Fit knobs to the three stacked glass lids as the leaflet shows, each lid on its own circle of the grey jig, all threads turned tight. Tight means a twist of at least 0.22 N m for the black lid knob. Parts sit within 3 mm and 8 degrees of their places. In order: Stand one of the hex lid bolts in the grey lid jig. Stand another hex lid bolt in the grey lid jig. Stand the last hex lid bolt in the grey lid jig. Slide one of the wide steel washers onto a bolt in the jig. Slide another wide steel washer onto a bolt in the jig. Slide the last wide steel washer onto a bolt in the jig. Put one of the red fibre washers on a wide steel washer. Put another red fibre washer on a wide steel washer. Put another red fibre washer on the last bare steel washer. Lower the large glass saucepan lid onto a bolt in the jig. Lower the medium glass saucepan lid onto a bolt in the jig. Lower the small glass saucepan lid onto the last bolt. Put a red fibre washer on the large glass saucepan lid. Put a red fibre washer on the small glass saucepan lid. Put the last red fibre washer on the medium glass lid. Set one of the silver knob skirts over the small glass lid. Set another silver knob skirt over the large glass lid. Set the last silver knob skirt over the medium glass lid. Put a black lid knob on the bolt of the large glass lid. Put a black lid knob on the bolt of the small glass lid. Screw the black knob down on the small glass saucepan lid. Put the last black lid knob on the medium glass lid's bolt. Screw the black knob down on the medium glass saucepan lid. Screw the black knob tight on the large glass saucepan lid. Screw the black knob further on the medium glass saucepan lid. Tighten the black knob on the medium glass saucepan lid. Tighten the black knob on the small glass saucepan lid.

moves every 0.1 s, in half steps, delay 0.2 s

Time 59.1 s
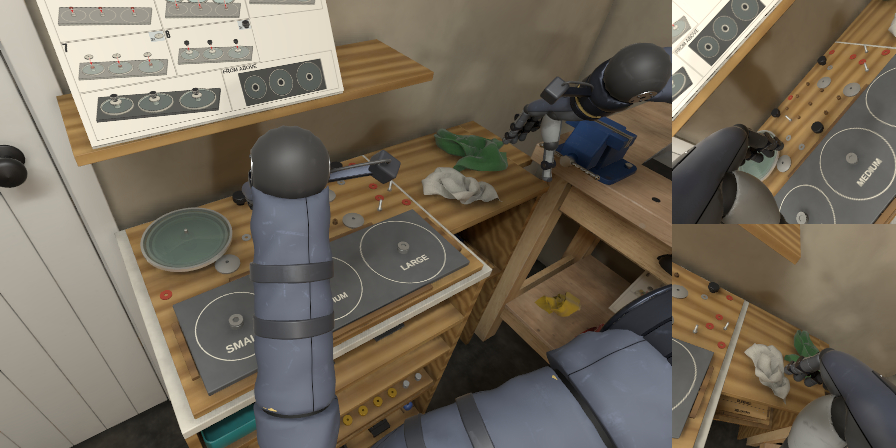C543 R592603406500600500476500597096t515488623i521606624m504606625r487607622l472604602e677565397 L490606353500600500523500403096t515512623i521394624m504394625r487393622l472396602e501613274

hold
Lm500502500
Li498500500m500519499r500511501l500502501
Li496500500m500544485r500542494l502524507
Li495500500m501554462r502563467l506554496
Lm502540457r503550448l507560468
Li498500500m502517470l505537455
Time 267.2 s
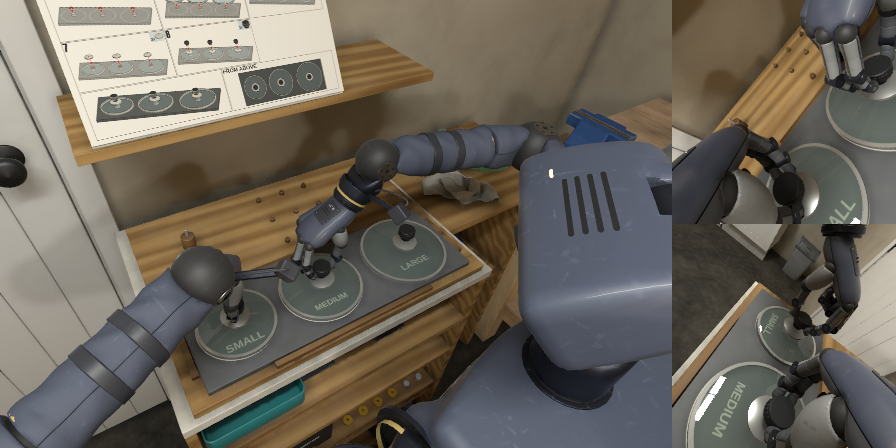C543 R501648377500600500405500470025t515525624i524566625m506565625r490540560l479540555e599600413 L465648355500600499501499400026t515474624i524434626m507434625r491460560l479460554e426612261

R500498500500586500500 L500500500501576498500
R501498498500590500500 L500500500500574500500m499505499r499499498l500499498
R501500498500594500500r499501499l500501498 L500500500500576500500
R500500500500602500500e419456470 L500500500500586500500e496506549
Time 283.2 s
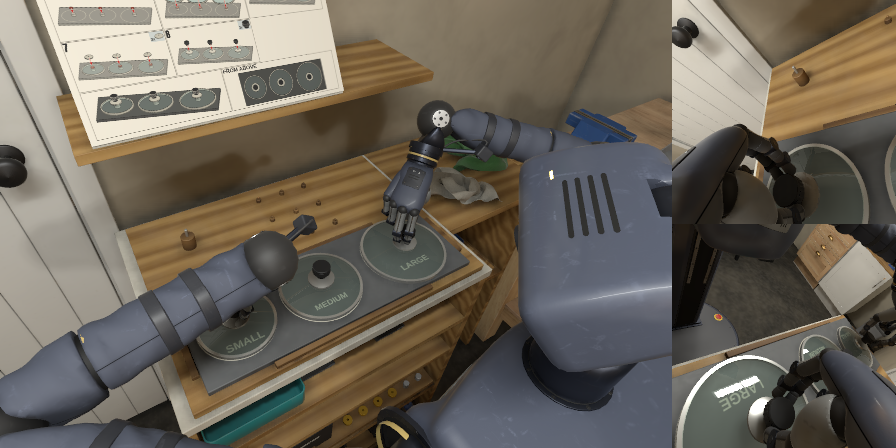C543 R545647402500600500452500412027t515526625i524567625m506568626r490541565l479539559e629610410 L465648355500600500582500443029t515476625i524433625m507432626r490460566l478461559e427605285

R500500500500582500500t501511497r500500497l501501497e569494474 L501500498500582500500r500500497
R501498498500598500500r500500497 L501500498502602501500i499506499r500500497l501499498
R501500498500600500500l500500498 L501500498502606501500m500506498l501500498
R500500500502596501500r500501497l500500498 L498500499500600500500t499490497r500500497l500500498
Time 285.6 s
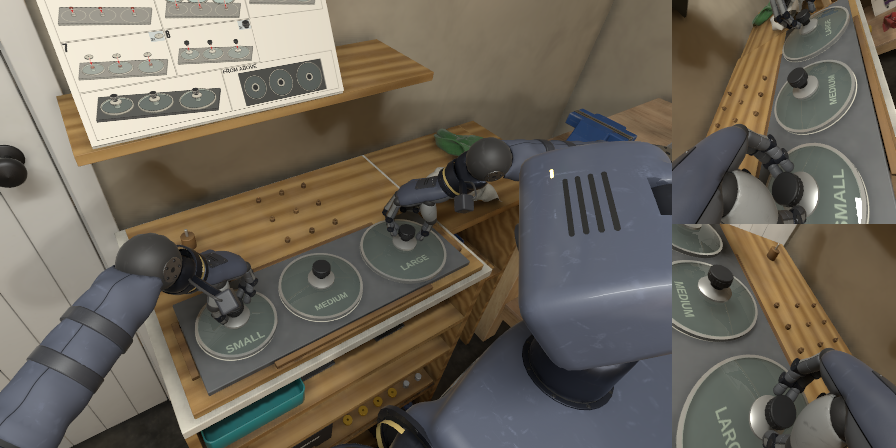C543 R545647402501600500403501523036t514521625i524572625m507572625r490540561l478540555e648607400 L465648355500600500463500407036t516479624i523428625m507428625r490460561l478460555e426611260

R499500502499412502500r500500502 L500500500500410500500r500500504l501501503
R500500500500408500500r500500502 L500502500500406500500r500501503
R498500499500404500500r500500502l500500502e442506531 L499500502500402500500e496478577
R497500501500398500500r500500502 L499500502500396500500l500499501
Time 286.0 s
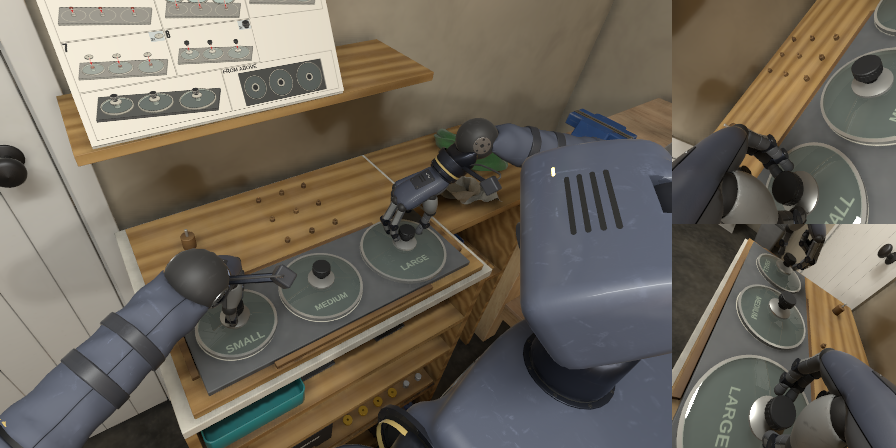C543 R545647402500600500408500461037t514521625i523573625m507572625r490540564l478540557e643609403 L465648354500600500527500404036t516479624i523428625m507428625r490460565l479462558e425609265

R499500502500400500500t501505500i500497500m500497500l501499502 L500498500500398500500t499496500i500503500m500504500
R500500500498434499500t501506500i500495500m500495500 L500498500499432502500t499495500i500504500m500505500
R500500500500474500500t500506500m500495500 L500500500t500495500i500504500m500505500
Rt500505500i500495500m500495500 L501500498497494501500t500498500i500504500m500505500
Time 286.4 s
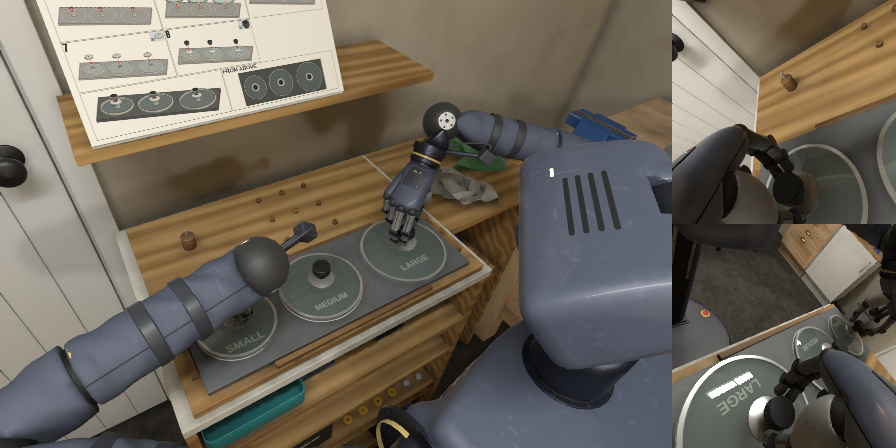C543 R544647402500600500450500413030t515524625i523570625m507570625r490540566l479539559e629610410 L465648355500600501581500441031t515476624i523430625m507431625r490460566l479461559e426605283

Rt500504499i500499500m500499500 Lt500501500i500504500m500501500
Rt501509498i500497499m499498499r500500498l500501498 Lt500497499i501500500m500502499
R500500500500506500500t501513496i500496498m499496497r500500497l501500497 L500502500498506499500t501492498i500501499m500503498r500500499l500500499
R501500498500540500500l501500497e532490488 L501500498498540499500t501487497i500502499m499505498r500500497l500500497
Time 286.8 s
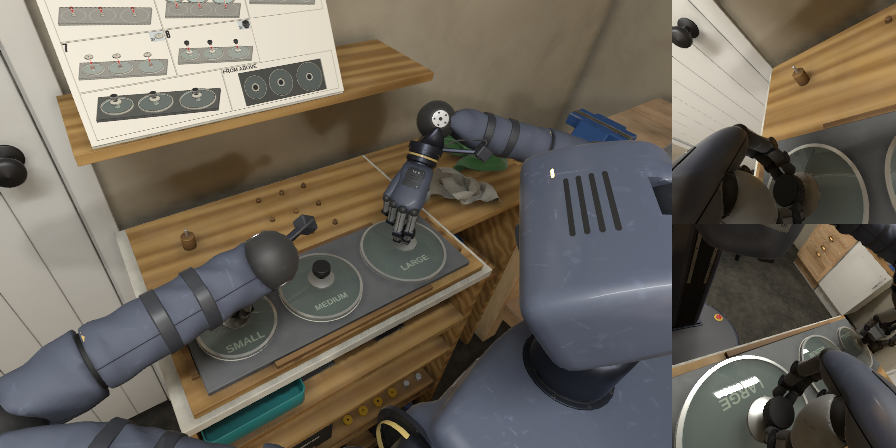C543 R545647402500600500452500412028t515526625i524569626m506568626r490540566l479539559e629610410 L465648355500600500582500443029t515477625i524433625m507433626r490460566l479461559e427605285

R501500498500578500500t501512497i499493499m500493498r500500497l501500497 L501500498500580500500t501488497i499505499m499506498l501500497e492510409
R501498498500598500500t502511498m500494499r500500497 L501500498500602500500t500489498r500500497
R501498498500602500500t503511498r500500497l500500498 L501500498501606498500t499490498r500500497l501499498
R500500500500596500500r500500497l500500498 L498500499503600499500m500507498l500500498
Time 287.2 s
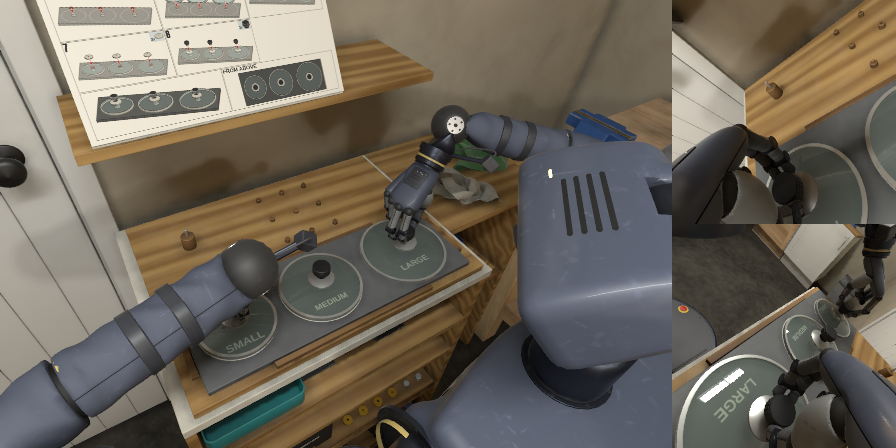C543 R545647402500600500418500443026t513527624i524568625m506567625r491540561l480539555e639609405 L465648355500600499546499411026t517473624i524433625m506433625r490460563l479461556e425607270

R502500501502590501500 L498500499503592499500t498490498r500500497l500500498
R502500501502586501500t504512497r500501497l500501498 L500500500501586498500l500500498
R500500500499582502500e510482491 L499500502501584498500r500499497l500499498
R500500500500584500500 L499500502501586498500
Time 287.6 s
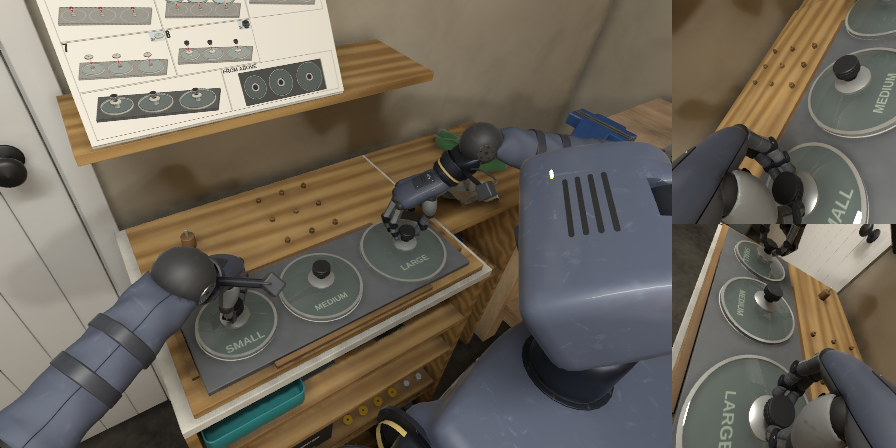C543 R545647402501600500400501508026t514527624i524568626m506567625r491540558l479540553e648607400 L465648355499600499479499402026t516474624i524433625m506433625r490460560l479460554e426610260

R500500500500588500500r499501499l500501499 L500500500501588498500e496506533
R498500499500594500500 L500500500500594500500m501506498r500499498l500499499
R500500500500600500500 L500500500500600500500
R500500500501604498500r500501499l500501499 L499500502500604500500e498508582
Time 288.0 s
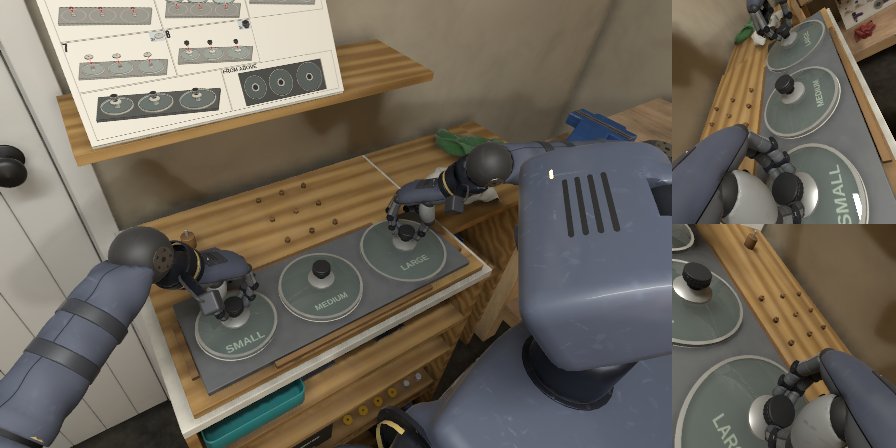C543 R545647402500600500425500566026t515527624i524568626m506567625r490541557l479541551e643603403 L465648355500600499424499435026t516474624i523433625m506433625r490459557l478459552e425612266

R500500500501602498500t502509498i499494499m500496499 L499500502501602498500t498491498i500503499m500505499r500499500
R500500500501568498500t501504499i500498499m500499499l500500501 L500500500500568500500t499497500i500501500m500502500
R500500500501528498500t500499500i500501500m500501500r500499501l500499501 L502500501500528500500t500501500i500499500m500499500r500501500
Rt500499500i500503500m500502500 Lt500502500i500498500m500498500r500501500
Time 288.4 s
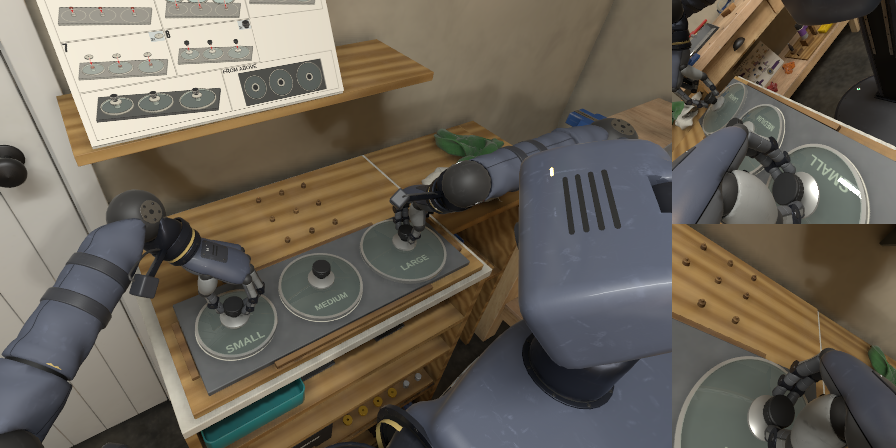C543 R545648402499600500478500598026t514527624i524568626m506567625r490542556l478542551e628598409 L465648355501600500400501493026t516474624i524433625m507433626r490458556l478459551e425613280

Rt501497500i500504500m500503500 Lt500503500i500497500m500497500
Rt501496500i500504500m500504500 Lt500503500i500496500m500496500
Rm500503500
Ri500501500r500500502l501499503 Lr500501502l500501502
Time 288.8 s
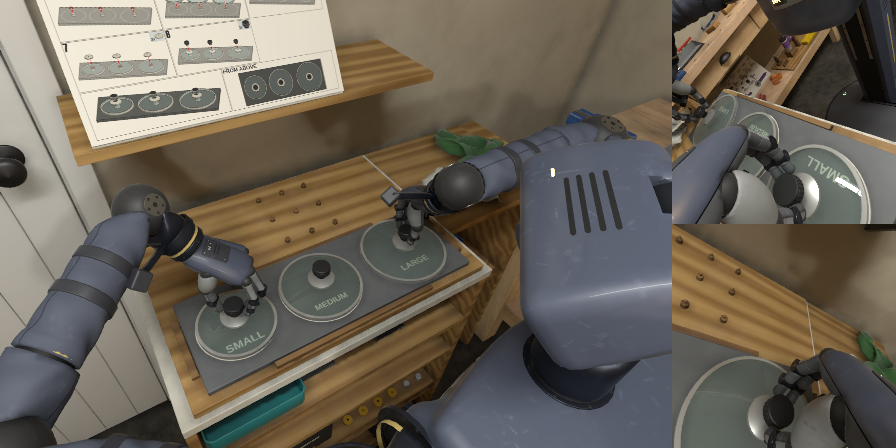C543 R545648402500600500484500599033t515523624i524572626m506571625r490541557l478541552e623597410 L465648355501600500400501498033t516478625i524430625m507430626r490459557l478458551e426614283

Rr500499506 Li500499500r500501504l501502503
R500500500500496500500i500499500 L500500500500496500500t499500499r500500507l501502506
R500500500498462499500r500500503l501498503 L498500499500460500500e495492463
R500500500498420499500r500500502l501498503 L498500499499420502500t499500500r500500504
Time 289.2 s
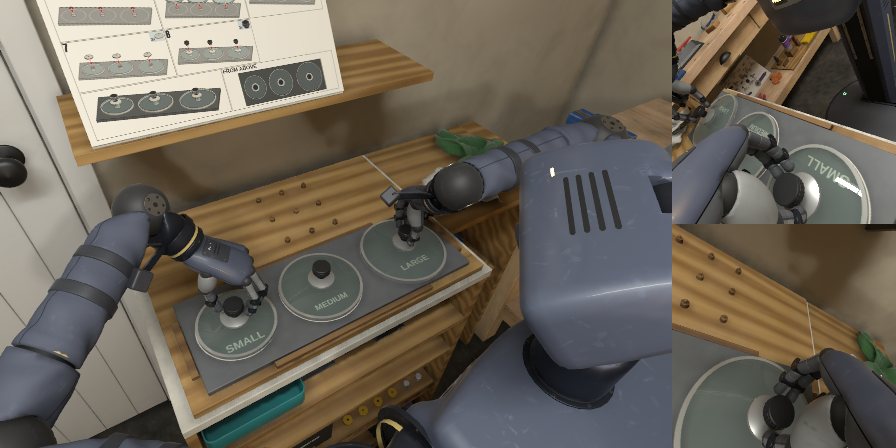C543 R545648402500600500483500598036t515521624i524573626m506572625r490540562l479540555e623597410 L465648355500600500400500497036t516479625i524428625m507428626r491460561l479461555e426614283

R502498496500400500500r500500502 L502498496501400503500l500500502
R503498497501398503500r500500502e595528459 L503498497502398501500r500500502
R500500500499402502500r500500502l500500501 L500498500503402499500e506488428
R499498502499408502500 L497500501501410498500l500500501
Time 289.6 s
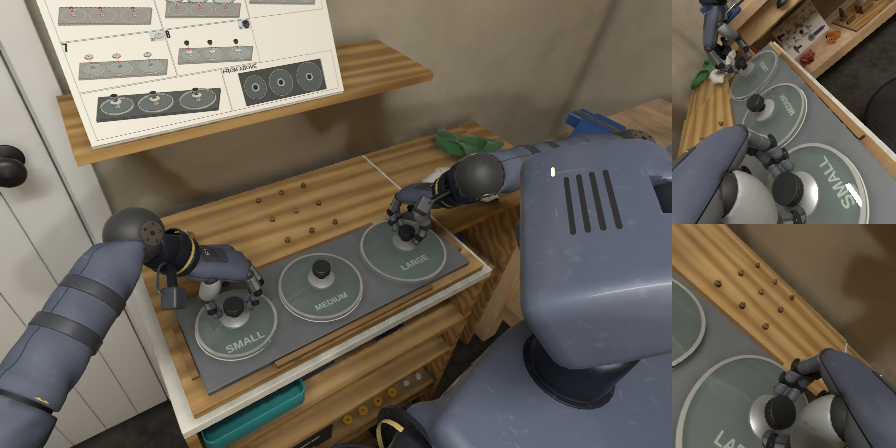C543 R545648401501600500427501568036t515521624i524573626m506572625r490540564l479538557e641603404 L465648355499600499422499437036t515479625i524428625m507428626r491460565l479461559e425612267

R499498502499414502500l500501501 L500500500501416498500
R499500502499418502500 L500500500500416500500
R499500502499416502500l500501501 L500498500500414500500
R500500500499414502500 L500500500500410500500
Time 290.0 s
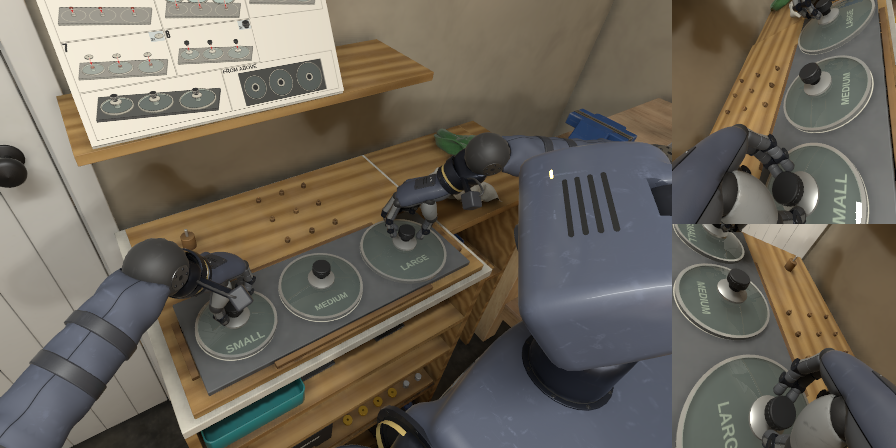C543 R545648402501600500401501510036t515521624i524573626m506572625r490540566l479539559e648606400 L465648355500600499476499403036t515479625i524428625m507428626r491460566l479461560e426610259

R500500500499408502500e464506521 L500500500500406500500e496482549
R500500500499404502500 L502500501500402500500
R499500502500398500500 L499500502500396500500
R497502501500398500500t500503500i499497500m500498500 L499502502499396502500t500497500i500502500m500503500e506474614
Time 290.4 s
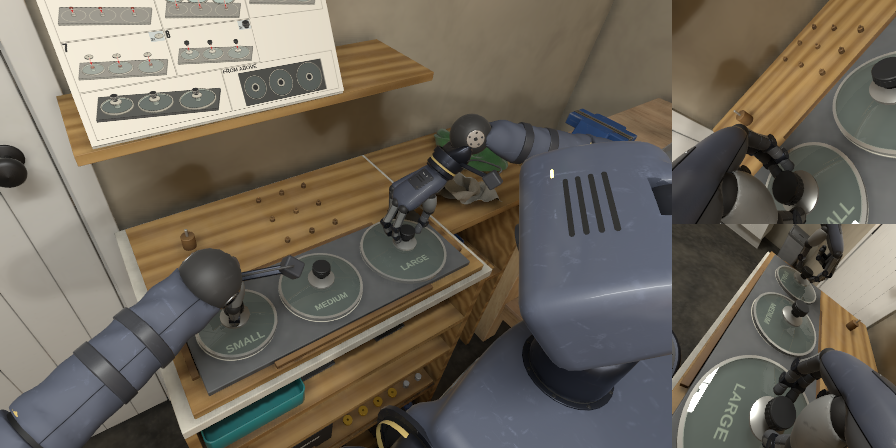C543 R545647402500600500416500446036t515521624i524573626m506572625r490540566l479539559e641608405 L465648354501600500543500410036t515479625i524428625m507428626r491460566l479461560e425607268

R497500501500430500500t500505500i499494500m500495500 L499500502499428502500t500494500i500504500m500506500
R500500500500472500500t500505500i500494500 Li500504500
Rt500505500i500494500m500495500 L502498496497494501500t500500499i500504500m500506499
R501498498501498498500t500499500i500500499m500495500 Li500504500m500501499
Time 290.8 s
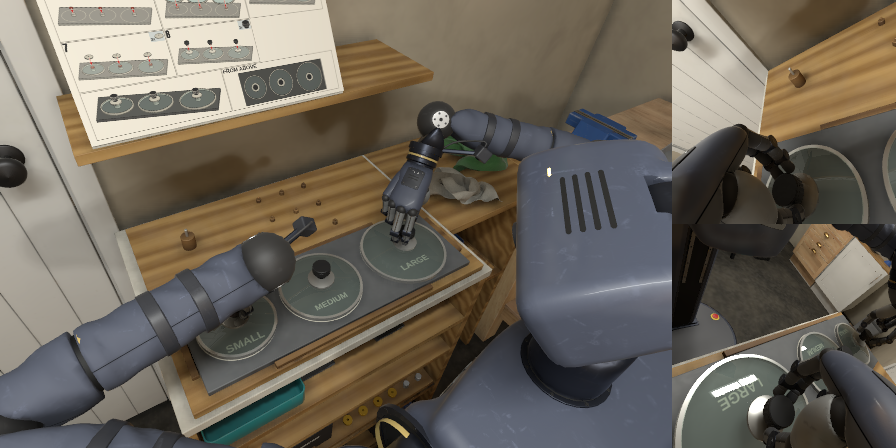C543 R544648402500600500452500412029t515525625i524569626m506568625r490540566l479539559e629610410 L465648355500600501582500442029t515476625i524431625m507432626r491460566l479461560e427603284

R500500500 Li500504500
R500500500500504500500t501505499i500496499m500500499 L500500500500504500500i500505500
R502500501500536500500t501511498i500493499m500499499r500500499l500500499e536492488 L500500500500536500500t500496500i499500500m500503500
R502500501500576500500t501512498m500498499r500500497l501500497 L501500498498576499500t501493499i499501499m499504499r499500497l500500498
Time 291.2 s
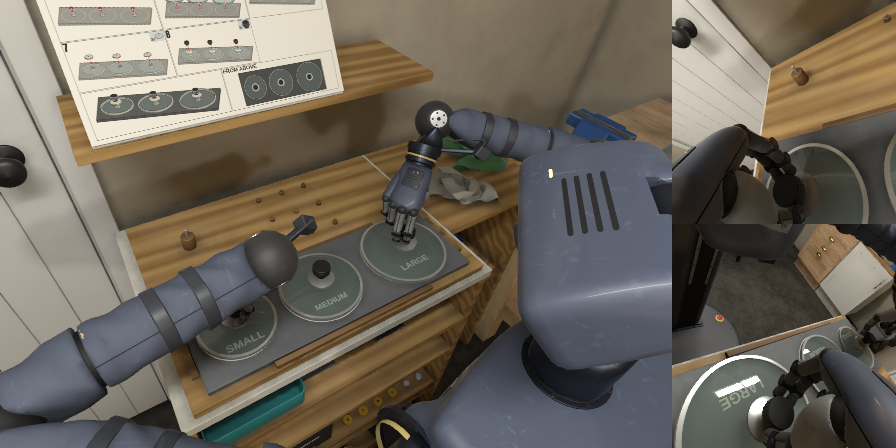C543 R544648402500600500452500412028t515524625i524568625m506566625r490540566l479539559e629610410 L465648355500600500581500442029t515478624i524435626m507433625r491460566l479461560e427603284

R503500499502598501500i499493499m500496499 L502500496500598500500t500492499l501500497
R501500498502602501500t503511497i498492498m500495498r500500497l501500497 L501500498502604501500t499492499i500503499m500504499r500500497
R501500498500598500500t504512497i498491498r500500497l500500498 L498500499503602499500i500505499m500505498r500500497l501499497
R500500500499592502500r500500497l500500498e544484474 L497500501501594498500t498491498m500506498
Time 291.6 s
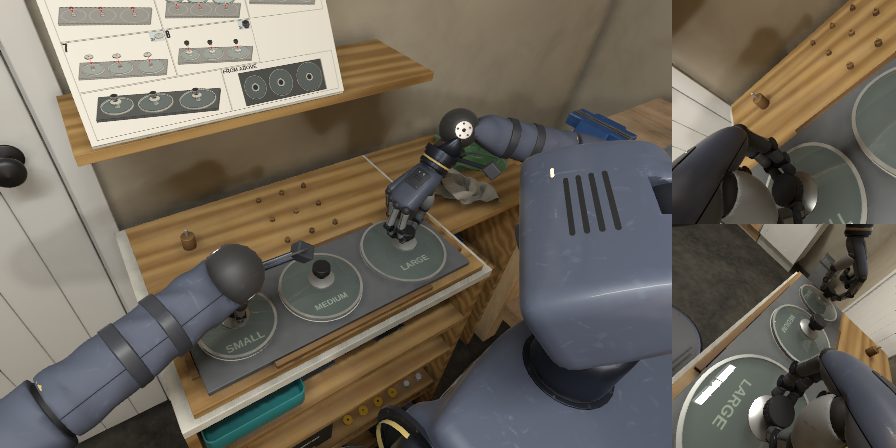C543 R545648402501600501409501458025t513526624i525567626m506566625r490540563l479539556e642608404 L465648355500600499531499405026t516475624i523434625m506434625r490460563l479461557e425607266

R500500500499586502500r500500497l500500498 L497500501501588498500r500500497l500500498
R501498498500582500500r500500497l500501498 L500500500501584498500r500500497l500500498
R501500498500584500500 L499500502503584499500l500500498e499504513
R500500500502588501500 L499500502503588499500r500499497l500499498
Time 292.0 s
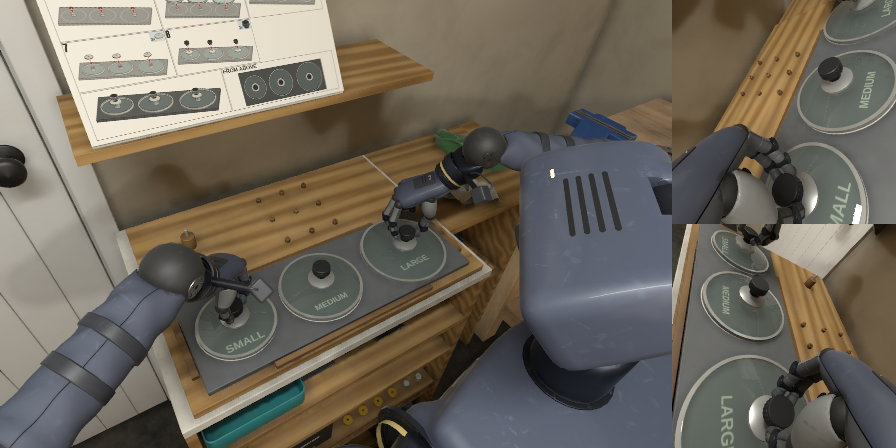C543 R545648402500600499401500513025t514526624i524567626m506566625r491540559l479539554e648606400 L465648355500600499473499404026t516475624i524435625m506434625r490460560l479460555e426610260

R500500500503594499500t504512497m500496499r499501499l500501498 L500500500500594500500
R498500499501600498500e423466536 L499500502500600500500
R498500499500604500500 L499500502499604497500r500499499l500499499
R500500500501602498500t504510498i499493498r500501499l500501499 L500500500499604497500t499492498i499503499m500505498
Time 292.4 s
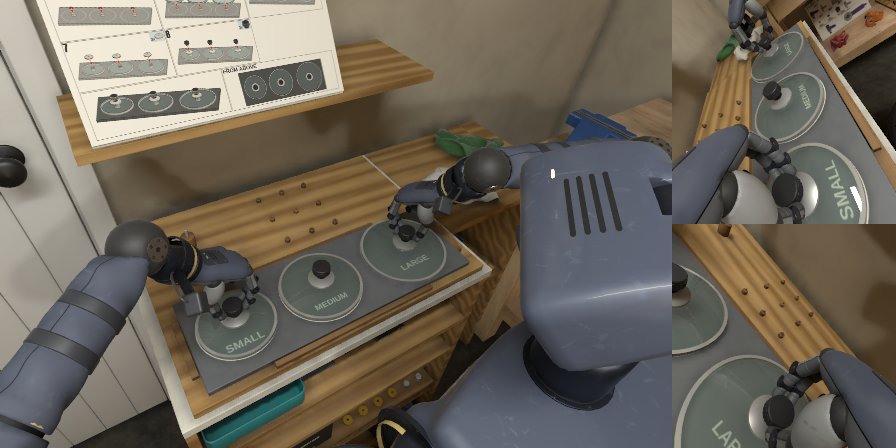C543 R545648402500600499437500578025t514526624i524567626m506566625r490540557l479541552e639601405 L465648355499600500414499449026t516475624i524435625m506434625r490459557l478459552e425612270

R500498500501570498500t501504499i499497499m500499499l500501500 L500500500500574500500t499497499i500501499m500502499
Rt500499500i500501500m500501500r500500501l500500501e464490508 Lt500501500i500499500m500499500r500501500l500501501e503492528
R501500498501472498500t500499500i500502500m500502500r500499501l500499501 L502498501499472502500t500502500i500498500m500498500
R501500498501426498500t500498500i500503500m500503500e580518479 L501500498498422499500t500503500i500497500m500497500
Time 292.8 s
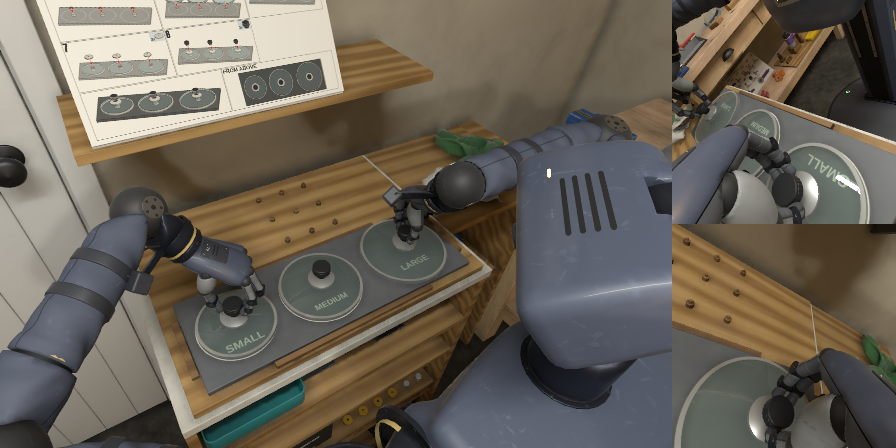C543 R545648402499600500483500598027t513525624i524567626m506566625r490541557l478542551e624597409 L465648355500600501400500498027t516476624i524434625m506433625r490459557l478459552e426613282

R501500498500402500500t500496500i500504500m500504500 L501500498500400500500t500503500i500497500m500497500
R501498498500396500500t500496500i500504500m500505500r500500502l501500502 L501498498500396500500t500502500
R502500501500402500500t501498500r500500504 L500498500500402500500t499500500m500499500
R500500500499408502500r500499504l501499505 L500500500503410499500t500499500i500497500m500498500r500501502l501500502e508486449
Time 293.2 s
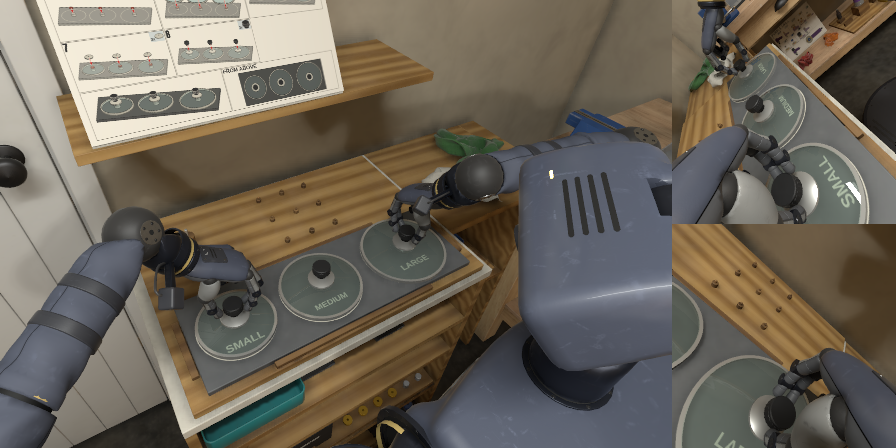C543 R545648402501600500428501569035t514521624i524572626m506571625r490540558l478541552e641602404 L465648355499600499421499438034t516479624i524431625m506430625r490459557l478460552e425611267

R500500500499414502500r500500505l500499503 L500500500503414499500m500498500r500499505
R500498500499418502500l500500503 L500500500500416500500r500500505l501501505
R499500502499416502500i499500500r500501503l500500502 L500500500500416500500t499500500
R499500502499414502500r500500502e479504513 L500500500500412500500r500500502l500501504
